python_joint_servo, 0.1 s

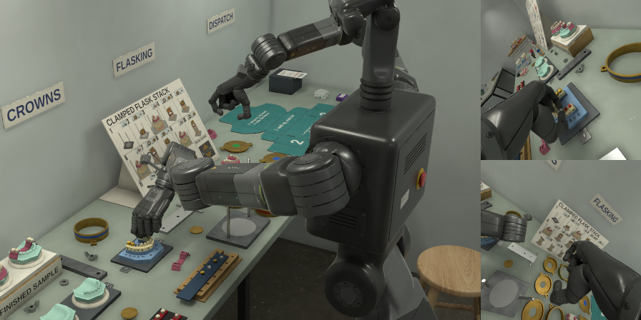R joints 128 53 -118 121 -105 66 -109, 454 -210 301, 0 0 -100, 100 0 0, 28, tips 16 17 107, 16 77 108, 6 43 74, -10 40 66, -21 39 60. L joints 70 -9 -90 39 46 -106 133, 546 57 44, 1 7 -100, -10 -99 -7, 0, tips 18 -35 106, 19 -55 108, 7 -43 71, -10 -40 63, -21 -39 57. Torso joints 382. Base. Camera -383 1159 944, 46 -78 -43, -86 -51 0
right.servo_j([2.225, 0.929, -2.066, 2.107, -1.832, 1.153, -1.909])
right.gripper.move(0.028)
right.move_thumb(0.016, 0.017, 0.107)
right.move_index(0.016, 0.077, 0.108)
right.move_middle(0.006, 0.043, 0.074)
right.move_ring(-0.010, 0.040, 0.066)
right.move_little(-0.021, 0.039, 0.060)
left.servo_j([1.230, -0.149, -1.572, 0.687, 0.802, -1.845, 2.324])
left.gripper.move(0.000)
left.move_thumb(0.018, -0.035, 0.106)
left.move_index(0.019, -0.055, 0.108)
left.move_middle(0.007, -0.043, 0.071)
left.move_ring(-0.010, -0.040, 0.063)
left.move_little(-0.021, -0.039, 0.057)
torso.move(0.382)
base.move(0.000, 0.000, 0.000)

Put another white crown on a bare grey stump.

right.move_middle(0.006, 0.044, 0.074)
right.move_ring(-0.010, 0.041, 0.065)
left.servo_j([1.225, -0.151, -1.574, 0.680, 0.798, -1.839, 2.325])
left.move_thumb(0.018, -0.036, 0.106)
left.move_index(0.019, -0.055, 0.107)
